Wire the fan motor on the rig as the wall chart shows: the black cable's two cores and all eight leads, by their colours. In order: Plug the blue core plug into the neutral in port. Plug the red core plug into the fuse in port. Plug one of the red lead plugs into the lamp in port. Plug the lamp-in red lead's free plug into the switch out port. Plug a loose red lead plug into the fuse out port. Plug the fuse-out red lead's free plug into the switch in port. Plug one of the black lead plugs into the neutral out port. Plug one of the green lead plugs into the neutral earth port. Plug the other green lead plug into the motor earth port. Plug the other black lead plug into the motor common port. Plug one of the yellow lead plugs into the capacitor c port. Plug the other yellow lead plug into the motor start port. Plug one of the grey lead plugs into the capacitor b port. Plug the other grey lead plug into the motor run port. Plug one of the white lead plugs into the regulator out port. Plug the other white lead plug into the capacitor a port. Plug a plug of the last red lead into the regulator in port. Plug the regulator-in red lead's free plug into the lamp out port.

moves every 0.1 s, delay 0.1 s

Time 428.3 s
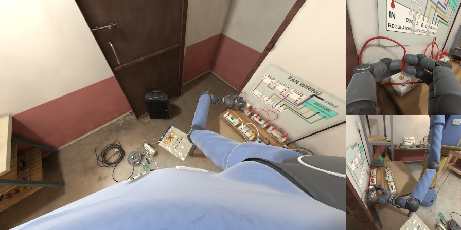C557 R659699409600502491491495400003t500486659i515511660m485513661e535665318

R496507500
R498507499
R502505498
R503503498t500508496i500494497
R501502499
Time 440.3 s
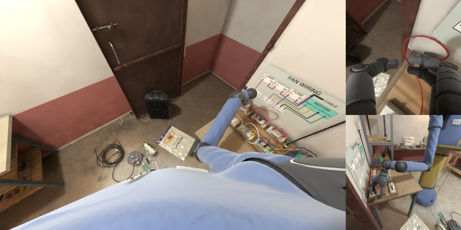C557 R644698416522583551592500461019t500479659i515520660m485520660e545678295

R500507513494517493500t500499500i500499500m500499500
R500507512494517493500t500502499i500497499m500498499
R499506513494516493500t500501500i500500501m500500501
R500506513494515493500i500501500
R503511510496510496500i500501500
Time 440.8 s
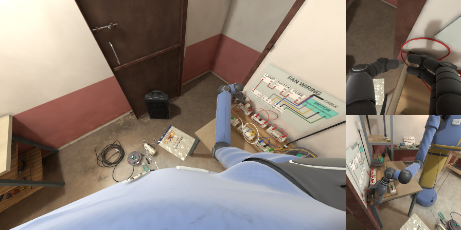C557 R645703424547583531574482435017t500480658i515519660m485519660e575676298

R507514507
R506510502
R502502500
hold
hold
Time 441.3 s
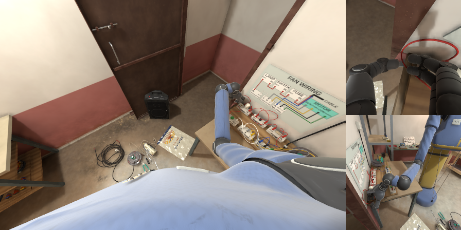C557 R648707426549583527571481432017t500480658i515519660m485519661e574675301

hold
R501501501
R503504502
R504505501
R503504501
hold
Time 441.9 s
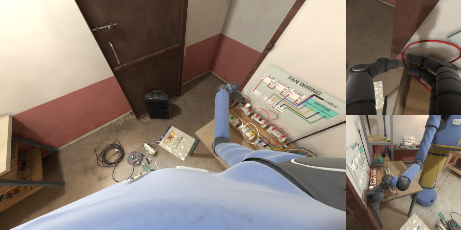C557 R649710427549583527571481433017t500480658i515519660m485519661e573675301

hold
hold
hold
Rt500504500i500496500m500495499
Rt500505500i500495500
Ri500495500m500495500
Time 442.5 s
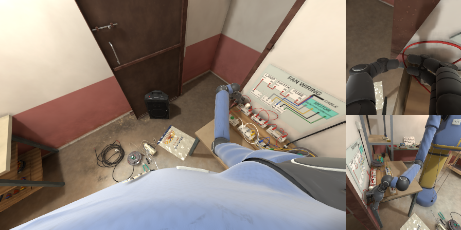C557 R649710427549583528571481433013t500482658i515517660m485517660e572675301

Rt500503500i500495500m500495500
Rt500503500i500495500m500495500
Rt500503500i500495500m500495500
Rt500504500i500495500m500495500
Rt500504500i500496500
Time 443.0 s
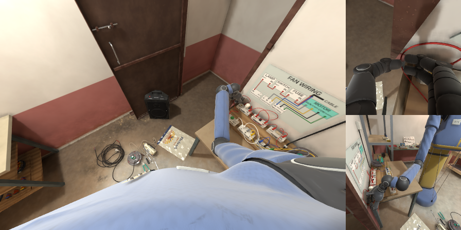C557 R649710427549583528571481433000t500487658i515510660m485510660e572675301

Rt500504500
Rt500501499i500499499m500499499
Rt500504497i500496498m500495498
Rt500508495i500492496m500492496
Rt500510494i500491495m500491495
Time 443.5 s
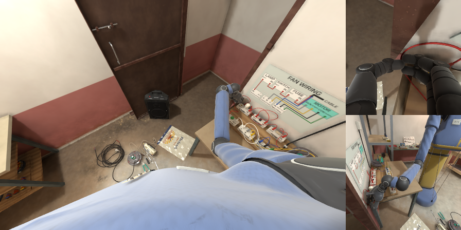C557 R649710427549583528571481433000t500492657i515505659m485504659e572675301

Rt500506497i500495498m500496498
Rt500501500i500499500m500499500
Rt500498501i500502501m500502501
Rt500498501i500502501m500502501
Ri500501500m500501500
Rt500501500
Rt500501500
hold
R498495497e504499500
R496491496e506499500
R495487495
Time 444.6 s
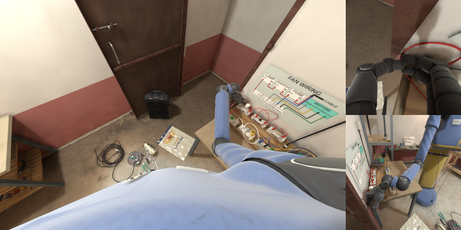C557 R649709426549583528571481432000t500492658i515506660m485506659e574675300

R493488496
R495491497
hold
hold
hold
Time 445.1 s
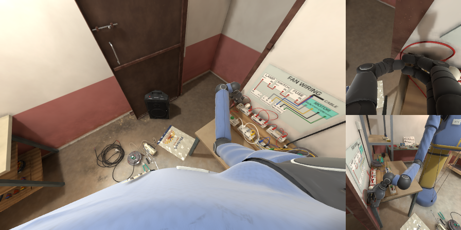C557 R647706426549583528571481433000t500492658i515506660m485506659e575675300

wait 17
Rt500497500i500502500m500502500
Rt500492501i500509501m500509501
Rt500488502i500513501m500513501
Rt500490501
Ri500507500
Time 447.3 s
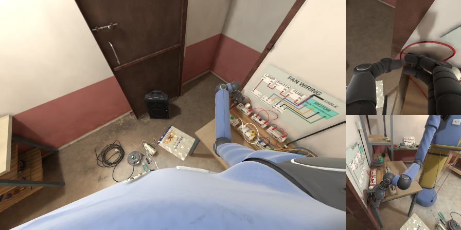C557 R647706426549583528571481433010t500483659i515515660m485515660e575675300

Rm500503500
hold
hold
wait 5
R498501501496501495500
R497505502492501489500e498490520
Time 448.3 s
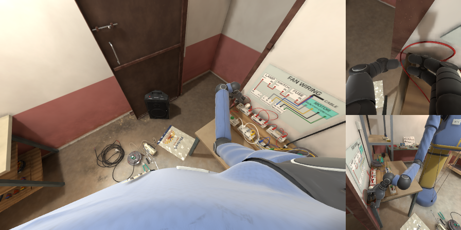C557 R647706426549583528571481433018t500479659i515520660m485520660e575675300

R496506503490501486500e486489525
R495506503489501486500e478489526
R495505503489501486500e477488527
R496506502490501487500e474488524
R503508500493501491500e477492517
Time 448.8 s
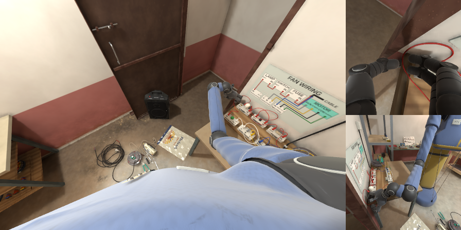C557 R646710427568573512562452438018t500479659i515520660m485520660e566669313

R510509500e484495510
R513510499e491497505
R510507500e494497504
R504503500e497498503
hold
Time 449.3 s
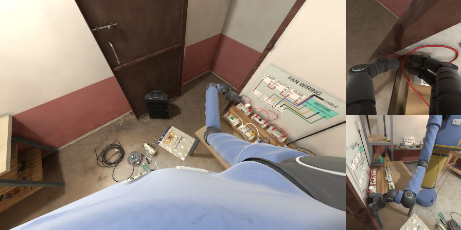C557 R651715428571570508559446440018t500479659i515520660m485520660e561667316

hold
hold
hold
R501500500e498498503
R502502500e495497504
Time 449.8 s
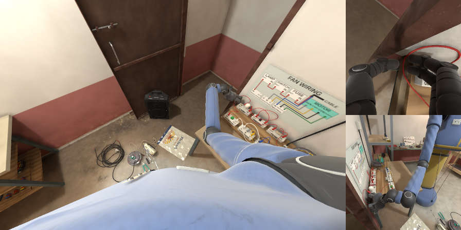C557 R651716428572569508559446440018t500479659i515520660m485520660e561668316

R501501500e496497504
hold
R500498499
hold
Rt500506500i500496500m500495500
Ri500495500
Rt500506500i500495500m500495500
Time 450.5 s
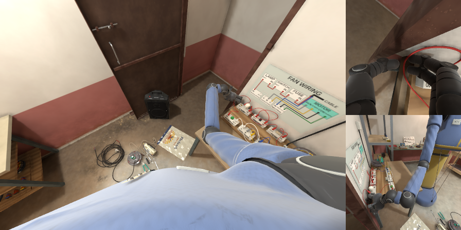C557 R652717428572569508559446440014t500482659i515518660m485518660e559667317

Rt500504500i500495500m500494500
Rt500503500i500495500m500495500
Rt500503500i500495500m500494500
Rt500504500i500495500m500495500
Rt500504500i500495500
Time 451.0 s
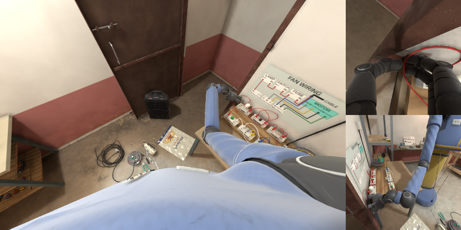C557 R652717428572569508559446440000t500488659i515511660m485510661e559667317

Rt500501499i500498499m500498499
Rt500505496i500495497m500495497
R499497499t500509494i500493495m500492495
R497495498t500511493i500491495m500491495e496499502
R495491496t500509495m500492496e490499502
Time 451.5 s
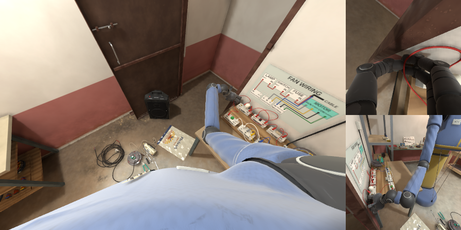C557 R652716428572569508559446440000t500494656i515505658m485504658e558667316

R492487495i500493497e483498503
R491484494500500500500e479496504
R493488495500500500500m500492496e485496504
Rt500508495
hold
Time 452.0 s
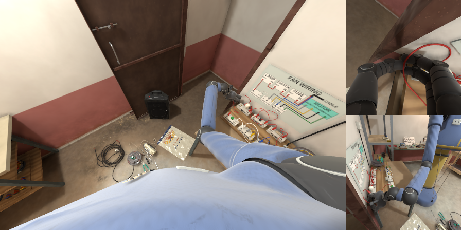C557 R649711426571570508559447440000t500494656i515504658m485503658e551667317

hold
hold
hold
R496488494501497500500e490502496
R494478489502493502500e480506488
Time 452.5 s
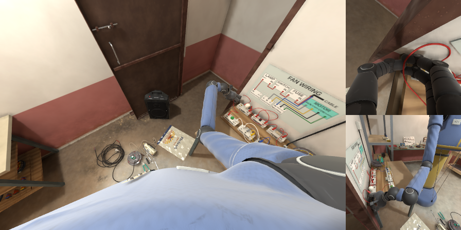C557 R649711426571570508559446440000t500494656i515504658m485503658e549667316

R493473486505486504500e483516471
R496472485507479506500
R497469482507475509500
R498463481508476512500e511518463
R499456480507481514500e526512478
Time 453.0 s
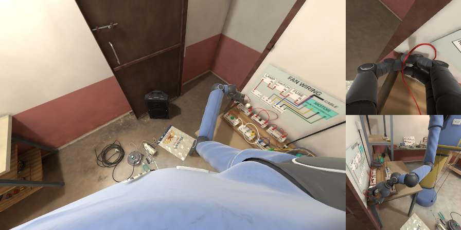C557 R646697419556574536581460458000t500494656i515504658m485503658e545677297

R500453479505486515500e539505494
R499464486503492512500e539499504
R499479494501498507500
R499488498500502504500e533497504
R501486499501503503500e550498494
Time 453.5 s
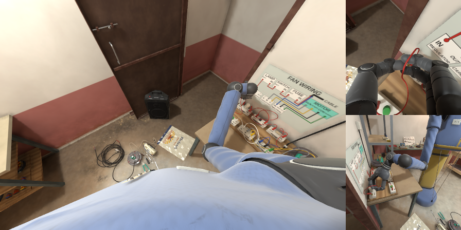C557 R645681412535580549593478470000t500494656i515504658m485503658e562678295

R502486497501502503500e570498481
R501491494499502504500e579497476
R501492494499502504500e568491480
R500490495500502504500e551490487
R499489495500501504500e541490492
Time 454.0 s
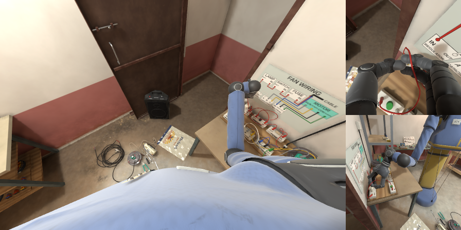C557 R645677411533581548592483465000t500494656i515504658m485503658e599675283

R498489495500501503500e532490495
R500488496500502503500e523491497
R500488496500503504500
R500484495500505505500
R500480494501509505500e542478496
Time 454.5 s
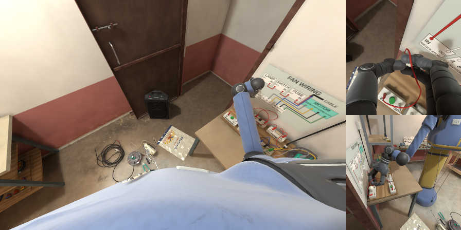C557 R645672409531583547591488461000t500494656i515504658m485503658e620667278

R501478494501512506500e541476497
R500479494500512507500e534478500
R500477494500514507500e529479502
R500477495500516506500e524480503
R500479495501512504500e514487503
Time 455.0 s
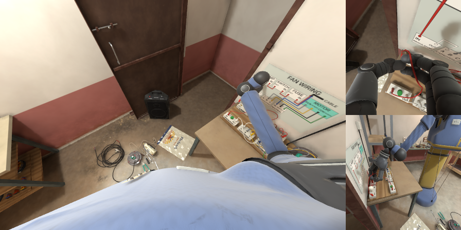C557 R645662407532586540581497441000t500494656i515504658m485503658e642653276

R499482496e503497502
R499489496500501501500e496504501
Re494505501
hold
hold
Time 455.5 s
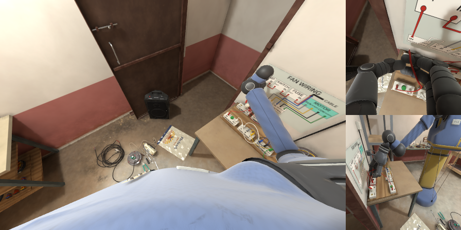C557 R645656405533587538576500435000t500494656i515504658m485503658e644651276

hold
hold
hold
hold
hold
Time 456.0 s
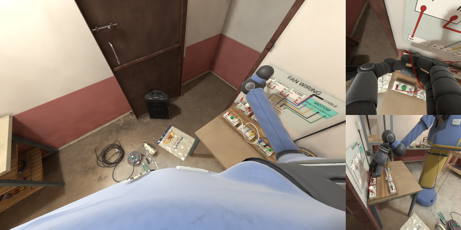C557 R645656405532587538576500435000t500494656i515504658m485503658e644651276

hold
hold
hold
hold
hold
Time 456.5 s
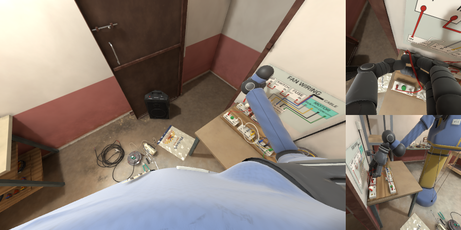C557 R645656405532587538576500435000t500494656i515504658m485503658e644651276

hold
hold
hold
hold
hold
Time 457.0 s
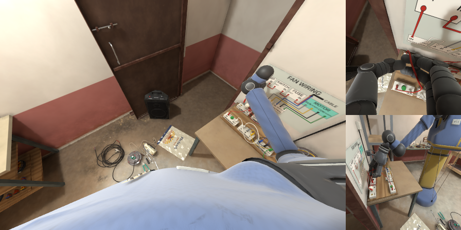C557 R645656405532587538576500435000t500494656i515504658m485503658e644651276

hold
hold
hold
hold
hold
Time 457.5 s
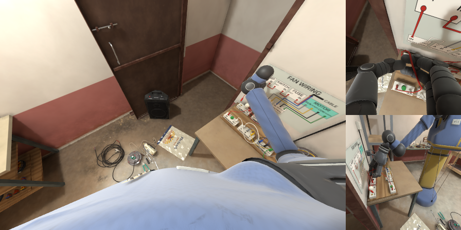C557 R645656405532587538576500435000t500494656i515504658m485503658e644651276

hold
hold
hold
hold
hold
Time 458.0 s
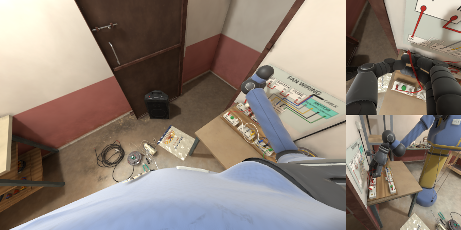C557 R645656405532587538576500435000t500494656i515504658m485503658e644651276

hold
hold
hold
hold
hold
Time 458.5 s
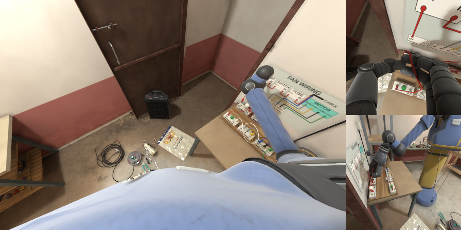C557 R645656405532587538576500435000t500494656i515504658m485503658e644651276

hold
hold
hold
hold
hold
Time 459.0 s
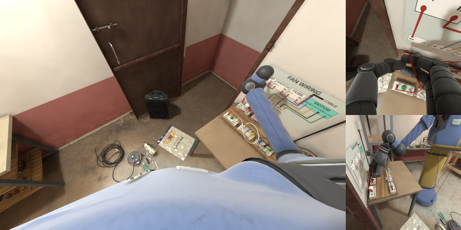C557 R645656405532587538576500435000t500494656i515504658m485503658e644651276

hold
hold
hold
hold
hold
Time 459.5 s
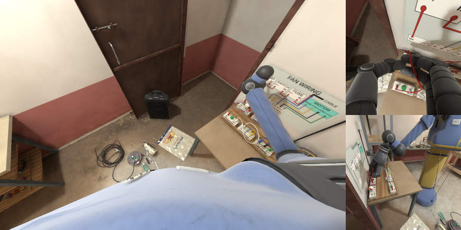C557 R645656405532587538576500435000t500494656i515504658m485503658e644651276

hold
hold
hold
hold
hold
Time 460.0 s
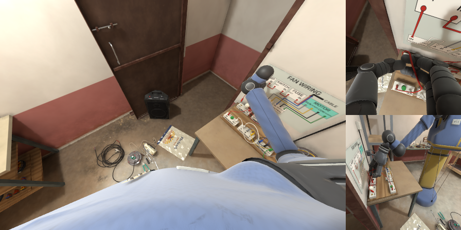C557 R645656405532587538576500435000t500494656i515504658m485503658e644651276

hold
hold
hold
hold
hold
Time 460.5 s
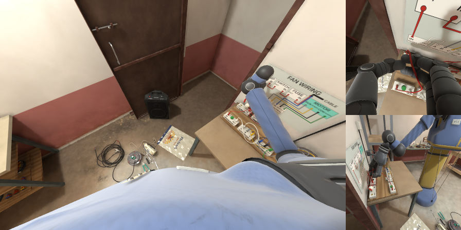C557 R645656405532587538576500435000t500494656i515504658m485503658e644651276

hold
hold
hold
hold
hold
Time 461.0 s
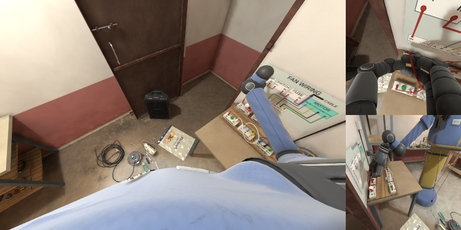C557 R645656405532587538576500435000t500494656i515504658m485503658e644651276

hold
hold
hold
hold
hold
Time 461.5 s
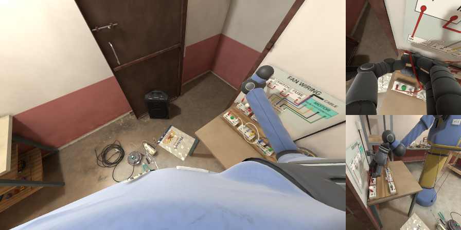C557 R645656405532587538576500435000t500494656i515504658m485503658e644651276

hold
hold
hold
hold
hold
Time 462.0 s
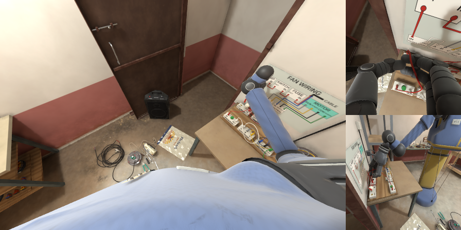C557 R645656405532587538576500435000t500494656i515504658m485503658e644651276

hold
hold
hold
hold
hold
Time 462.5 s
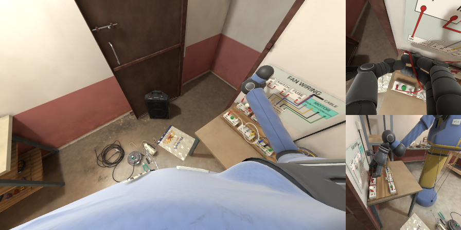C557 R645656405532587538576500435000t500494656i515504658m485503658e644651276

hold
hold
hold
hold
hold
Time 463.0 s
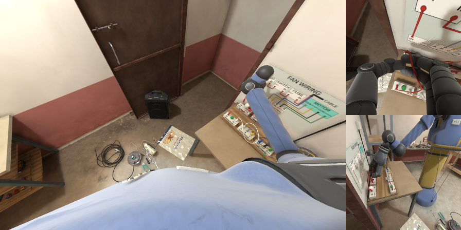C557 R645656405532587538576500435000t500494656i515504658m485503658e644651276

hold
hold
hold
hold
hold
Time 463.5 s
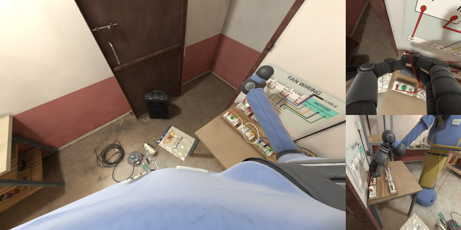C557 R645656405532587538576500435000t500494656i515504658m485503658e644651276

hold
hold
hold
hold
hold
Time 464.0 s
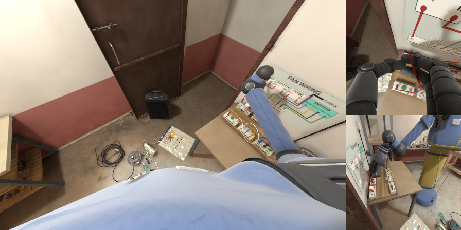C557 R645656405532587538576500435000t500494656i515504658m485503658e644651276

hold
hold
hold
hold
hold
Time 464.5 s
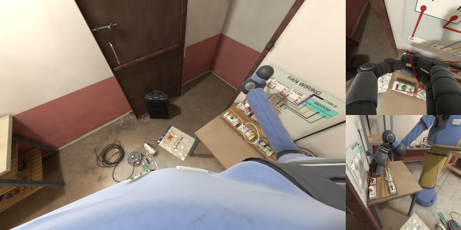C557 R645656405532587538576500435000t500494656i515504658m485503658e644651276

hold
hold
hold
hold
hold
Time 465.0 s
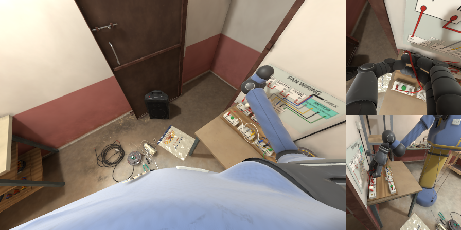C557 R645656405532587538576500435000t500494656i515504658m485503658e644651276

hold
hold
hold
hold
hold
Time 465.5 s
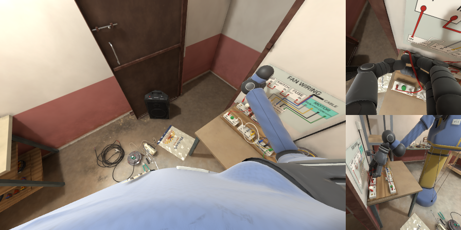C557 R645656405532587538576500435000t500494656i515504658m485503658e644651276

hold
B498506497
B494518492
R497496498 B489532485
B485544480
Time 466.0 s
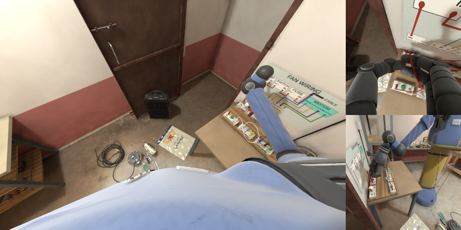C557 R644657405532587538576500435000t500494656i515504658m485503658e641650273

B482553476
B481556475
B482553475
B485546478
B488535484
